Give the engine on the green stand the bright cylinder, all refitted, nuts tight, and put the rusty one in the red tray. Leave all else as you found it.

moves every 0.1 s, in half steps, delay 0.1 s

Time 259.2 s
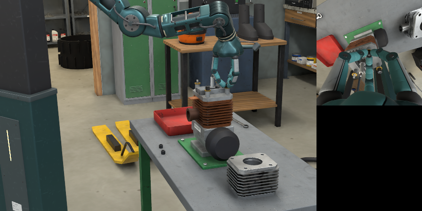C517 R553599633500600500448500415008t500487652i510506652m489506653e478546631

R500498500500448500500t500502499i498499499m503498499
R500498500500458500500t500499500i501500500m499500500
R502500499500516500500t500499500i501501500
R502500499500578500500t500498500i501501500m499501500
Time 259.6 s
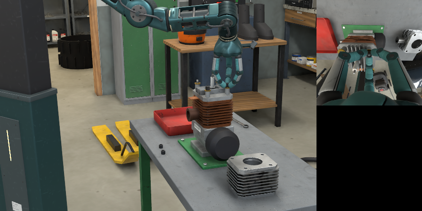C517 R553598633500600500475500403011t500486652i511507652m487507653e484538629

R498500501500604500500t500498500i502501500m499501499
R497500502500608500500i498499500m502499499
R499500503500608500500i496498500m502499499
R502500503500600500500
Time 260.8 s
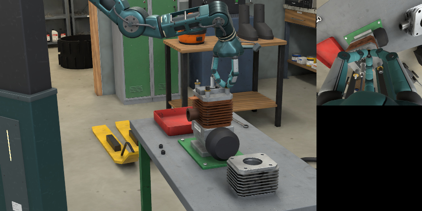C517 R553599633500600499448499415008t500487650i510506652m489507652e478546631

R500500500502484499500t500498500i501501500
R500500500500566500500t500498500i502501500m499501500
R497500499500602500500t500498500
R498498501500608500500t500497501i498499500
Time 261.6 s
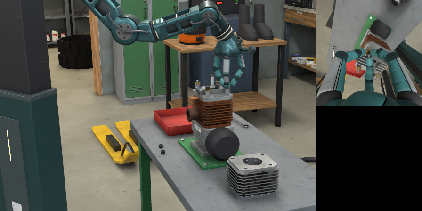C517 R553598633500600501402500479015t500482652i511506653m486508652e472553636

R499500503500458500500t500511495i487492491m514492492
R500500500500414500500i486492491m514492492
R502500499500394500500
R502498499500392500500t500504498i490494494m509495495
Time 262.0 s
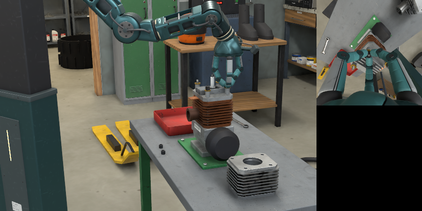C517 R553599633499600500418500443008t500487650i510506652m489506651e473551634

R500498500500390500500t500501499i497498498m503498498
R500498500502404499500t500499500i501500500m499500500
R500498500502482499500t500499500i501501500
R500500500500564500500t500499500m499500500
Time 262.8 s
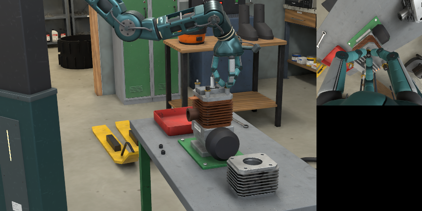C517 R553598633500600500415500448015t500482652i512507653m486508653e475550633

R501500502499562498500t500509496i489493493m512493493
R501500502499514498500t500512495i486492491m515491491
R501500502500458500500t500508497i487492492m514492492
R501498502501414502500
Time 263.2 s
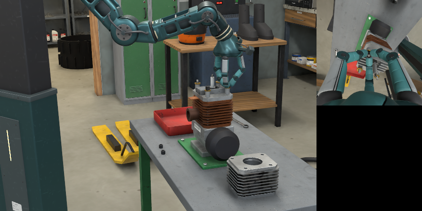C517 R553599633500600500403500477008t500487650i510505651m489507651e471553636

R501498502501394502500m513493493
R501498502500390500500t500505498i490494495m510495495
R500498500502390499500t500501499i497498498m503498498
R500498500502406499500t500499500i501500500m500500499
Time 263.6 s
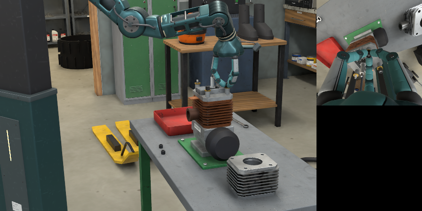C517 R553599633500600499448499415009t500487650i510506651m488507651e478546631

R500500500502482499500t500499500m499500500
R500500500500566500500
R498500501500602500500
R498498501500608500500t500495502i502501501m498501501
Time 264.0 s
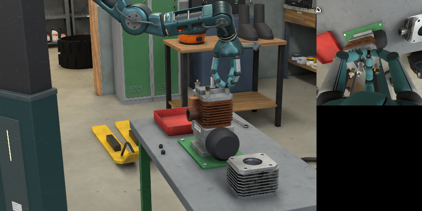C517 R553599633500600500443500418012t500485650i511506651m487508652e480544630

R498500501500610500500t500500501i496498498m504498498
R501500502499602498500t500506498i490494495m510494495
R501500502499562498500t500510495i486492492m514492492
R504498502499516498500
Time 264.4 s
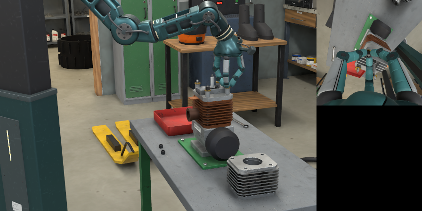C517 R553599633500600501402500479010t500486651i510506651m488507651e471553636

R503498501498458501500t500506497
R503498501498412501500i487493492
R503498501500394500500
R503498501502390499500t500504498i490495494m509495495
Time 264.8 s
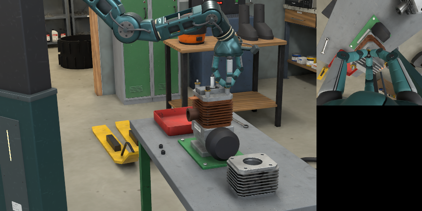C517 R553599633499600499418499443009t500487650i510506651m489507651e473551634

R501498502502390499500t500501499i497498498m503498498
R501498502502406499500t500499500i501500500m499500500
R501498502502484499500
R500498500500566500500
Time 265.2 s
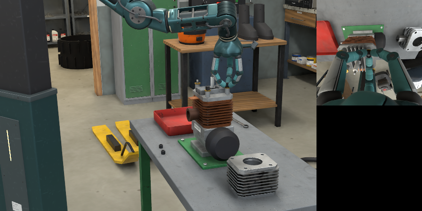C517 R553598633500600500473500404012t500485650i511506651m487508651e483539629

R497500502500602500500
R497500502500608500500t500498502i500500501m498501501
R498500501500608500500t500497501m501500500
R501502502500602500500t500502499i494496497m506496497
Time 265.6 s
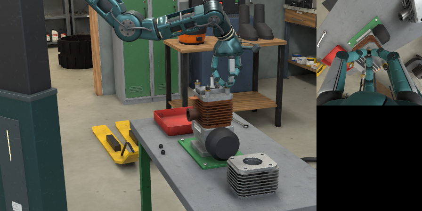C517 R553598633500600500415500447015t500484651i512507652m486508652e475550633

R503502501499562498500t500508496i488493492m512493493
R501500502497522499500t500509496i486492491m513493493
hold
hold
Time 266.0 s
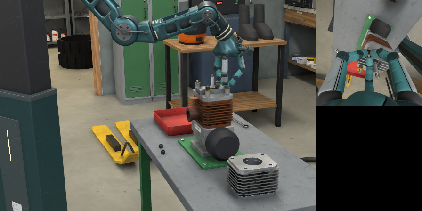C517 R553599633500600500401500484009t500487650i510506651m489507650e471553637

R500498500500454500500
R500498500500408500500t500505498
R502498499500392500500
R502498499500392500500t500504498i491495495m508495496
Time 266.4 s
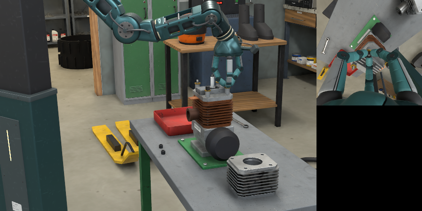C517 R553599633500600500418500443009t500487650i510506651m489506650e473551634

R502498499500392500500t500501499i497498498m503498498
R500498500502406499500t500499500i501500500m500500499
R500500500502482499500m500500499
R500500500500564500500
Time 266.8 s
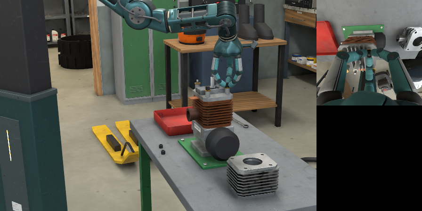C517 R553598633500600500473500404012t500486650i511507651m487507651e483540629

R498500501500602500500m501499500
R498498501500610500500t500495502i500500501m497502502
R498500501500610500500t500497502i499500500m499500501
R501500502500600500500t500503499i493496497m506497497
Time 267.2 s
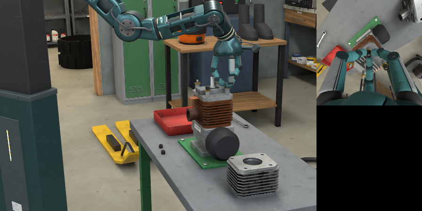C517 R553598633500600500415500448015t500483651i512507652m486508652e475550633

R501500502500562500500t500509496i488493493m512493493
R501500502499514498500t500510496i487492492m512493493
R501500502497458499500t500506497
R501500502498414501500
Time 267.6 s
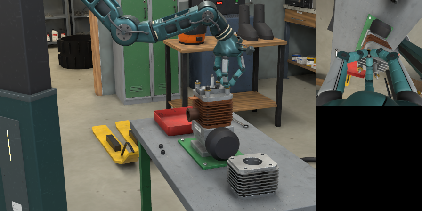C517 R553598633500600500403500477009t500487650i510506651m488507650e471553636

R500500500501394502500
R500500500503390501500t500504498i491495495m508496496
R500500500502390499500t500501500i497498499m503498499
R500498500502406499500t500499500i501500500m499500500
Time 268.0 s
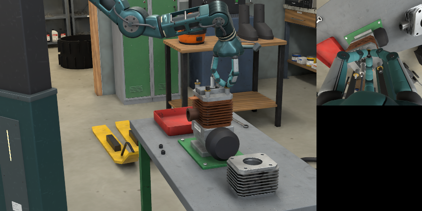C517 R553598633500600500448500415009t500487650i510506651m488507650e478546631

R500500500500482500500
R500500500500564500500
R498500501500602500500
R498498501500610500500t500495502i500500501m497502501
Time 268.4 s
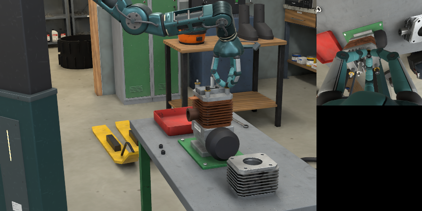C517 R553599633500600500443500418012t500486650i511506651m487508651e480544630

R498500501500610500500t500498501i498499499m500500501
R501500502499602498500t500504499i492496496m507496497
R503500501499562498500t500510496i487492492m513493493
R501498502500514500500t500509496i487493492m512493493
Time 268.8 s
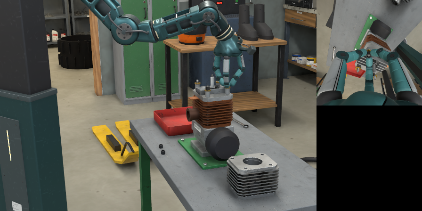C517 R553598633500600501402500479011t500486650i511506651m487507651e472553636

R501498502498458501500t500506497
R501498502498414501500
R501498502500394500500
R501498502502390499500t500504498i491495495m508495496
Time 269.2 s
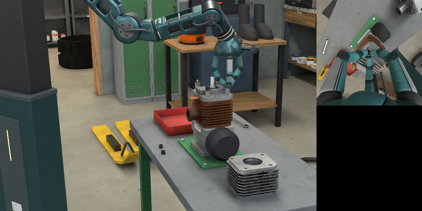C517 R553599633499600499418499443009t500487650i510506651m488507650e473551634

R500498500502390499500t500501499i497498498m503498498
R500498500502406499500t500499500i501500500m499500500
R500498500500482500500
R500498500500566500500
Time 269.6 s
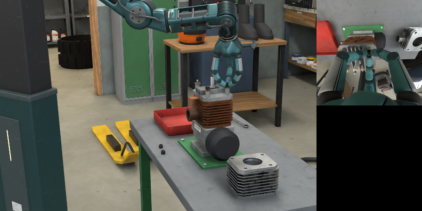C517 R553598633500600500473500404012t500486650i511506651m487508651e483539629

R498500501500602500500
R498500501500608500500t500496502i500500501m497502501
R498500501500608500500t500498501i499500500m500500501
R499500503499602498500t500504499i493496497m506496498
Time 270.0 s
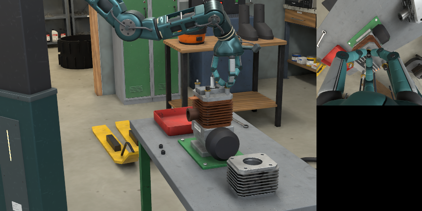C517 R553598633499600500415500447015t500484651i512507652m485509651e475549633

R501500502499564498500t500509496i488493493m513493494
R501500502500516500500t500509496i487493492m512493493
R501500502498458501500
R501500502498412501500
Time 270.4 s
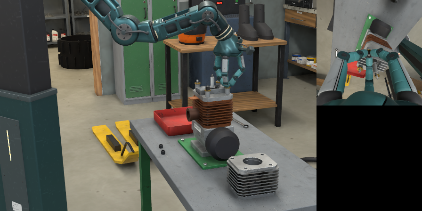C517 R553598633500600500403500477009t500487650i510506651m488507651e471553636

R500500500500394500500
R500498500502390499500t500504498i491495495m508496496
R500498500502390499500t500501499i497498498m503498498
R500498500502406499500t500499500i501500500m499500500
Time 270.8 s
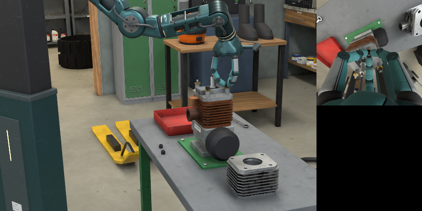C517 R553598633500600500448500415009t500487650i510506651m488507651e478546631

R500498500500484500500t500499500
R500500500500564500500
R498500501500602500500
R498498501500608500500t500496502i500500501m497501501
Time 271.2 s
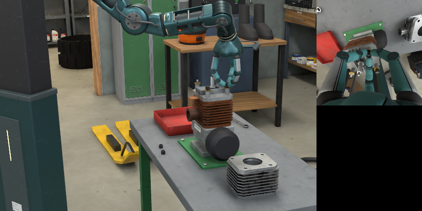C517 R553598633500600500443500418012t500485650i511506651m487508651e480544630

R500500500500608500500t500499501i498499500m501499500
R501500502500602500500t500505498i492496496m507496497
R501500502499564498500t500510495i487492492m513492493
R501500502499514498500
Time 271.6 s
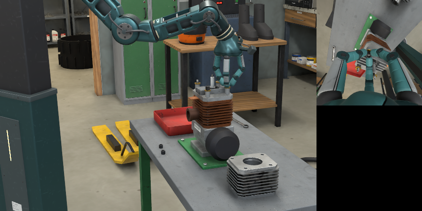C517 R553598633500600501402500479010t500486650i510506651m488507651e472552636

R501500502500458500500t500506497
R501500502498414501500
R501500502500394500500
R500500500502390499500t500504498i491495495m508495496
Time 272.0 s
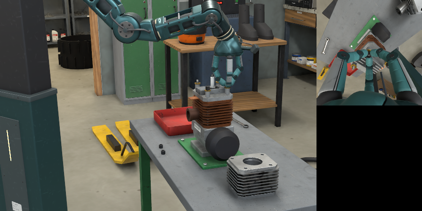C517 R553598633500600499418499443009t500487650i510506651m488507651e473551634

R500498500502390499500t500501499i497498498m503498498
R500498500500406500500t500499500i501500500m499500500
R500500500500484500500
R500500500500564500500
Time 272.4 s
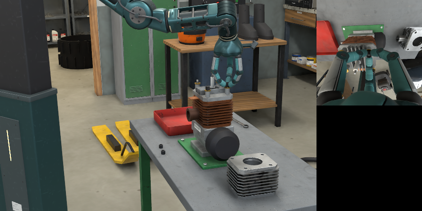C517 R553598633500600500473500404012t500486650i511506651m487508651e483539629

R498500501500602500500
R498498501500610500500t500495502i500500501m497502501
R498498501499610498500t500498501i498499499m501499500
R501500502499600498500t500504499i492495496m507496497
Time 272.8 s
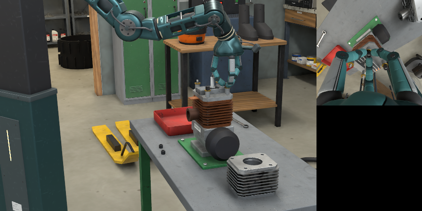C517 R553598633499600500415500447015t500483651i512507652m486508651e475549633

R503500501499562498500t500510496i487492492m513492493
R503500501499522498500t500509496m512493493
Rt500506497
hold
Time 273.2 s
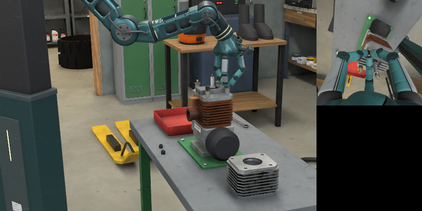C517 R553598633500600500401500484009t500487650i510506651m488507651e471553636

R501498502500490500500i488493493
R501498502498452501500
R501498502499414503500t500504498i490495494m509495495
R501498502501396502500i489494494m510495495
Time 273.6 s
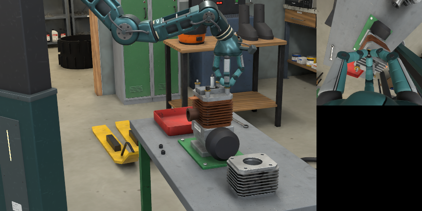C517 R553598633500600499408499461009t500487650i510506651m488507650e472553635

R501498502502390499500t500504498i491495495m508496496
R500498500502390499500t500501500i497498499m503498499
R500498500502406499500t500499500i501500500m499500500
R500500500502484499500
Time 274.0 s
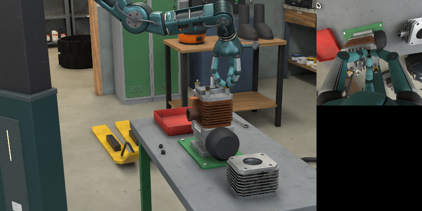C517 R553598633500600500465500406010t500486651i510506651m488507651e481543630

R500500500500566500500
R498500501498602501500
R498498501500608500500t500496502i500500501m497501501
R498500501500608500500t500498501i499499500m501500500
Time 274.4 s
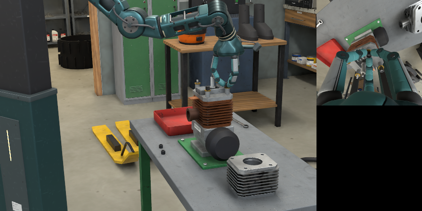C517 R553598633499600500428499431013t500485651i511507651m486508651e477547631

R501500502499600498500t500504499i493496496m507496497
R501500502499564498500t500509496i487493493m513493494
R501500502499516498500t500509496i487493492m512493493
R501500502500458500500
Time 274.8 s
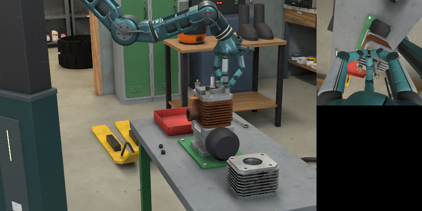C517 R553598633500600500402500482009t500487650i510506651m488507651e471553636

R501498502500414500500
R501498502500394500500
R501500502500390500500t500504498i491495495m508495496
R500498500500390500500t500501499i497498498m503498498
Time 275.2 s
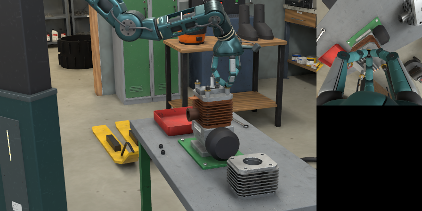C517 R553598633500600500431500427009t500487650i510506651m488507650e475549632

R500498500502406499500t500499500i501500500m499500500
R500500500502484499500t500499500
R500500500500566500500
R498500501498602501500
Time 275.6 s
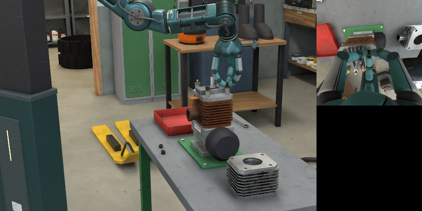C517 R553598633500600500460500408012t500485650i511506651m487508651e482541629

R498498501500608500500t500499502i500500501m497502501
R498498501500608500500t500499501i499500500m501500500
R501500502500600500500t500504498i493496496m507496497
R503500501499562498500t500508496i487493493m512493494
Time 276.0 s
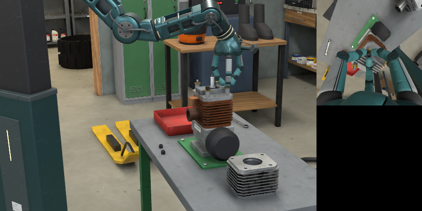C517 R553598633499600500406500465014t500484652i512507652m486508651e473551634

R501500502499516498500t500508496i487493492m512493493
R501500502500458500500
R501500502500412500500
R500498500500394500500
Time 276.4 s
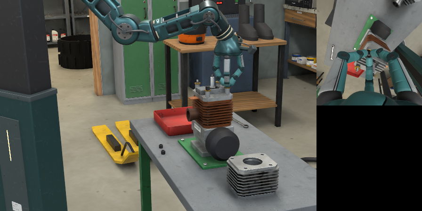C517 R553598633500600500408500461009t500487650i510506651m488507650e472552635

R500498500500392500500t500504498i491495495m508495496
R500500500500390500500t500502500i497498499m503498499
R500498500502406499500t500499500i501500500m499500500
R500498500502484499500
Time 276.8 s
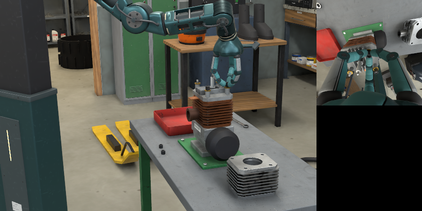C517 R553598633500600500465500406010t500487651i511506651m488507651e481543630

R500500500500564500500
R498502501498602501500
R498500501500610500500t500496502i500500502m497502502
R500500500500608500500t500499501i498499500m501500500
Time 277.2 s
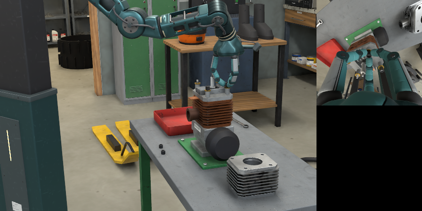C517 R553598633499600500427499431013t500485651i511507651m487508651e477547631

R501500502499600498500t500505498i492496496m507496497
R501498502499562498500t500510496i487493492m513492493
R501498502499516498500t500509496i487493492
R501498502500458500500
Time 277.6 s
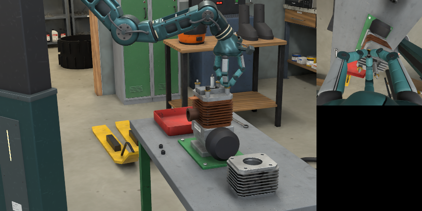C517 R553598633500600500402500482009t500487650i510506651m488507651e471553636

R501498502500414500500t500506497
R501498502500394500500
R500498500500390500500t500505497i491495494m508495495
R500498500500390500500t500502499i497498498m503498498
